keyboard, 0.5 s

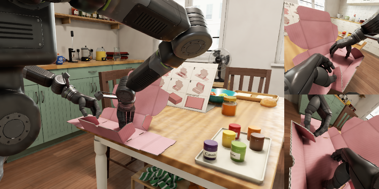R -79 337 814, 1 100 1, -14 -1 99, 78, tips 13 -1 124, 21 93 125, 4 91 125, -12 93 122, -27 94 107. L -215 298 846, 31 71 -63, -90 0 -44, 15, tips 14 -33 124, 21 -65 126, 4 -60 125, -12 -61 122, -28 -63 109. Base. Camera 353, 0 22 97, 100 -1 0

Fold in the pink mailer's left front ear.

R> x15 thumb 1 2 0 middle 0 1 0 L> d3 f2 s17 e2 x2 index 0 5 -1
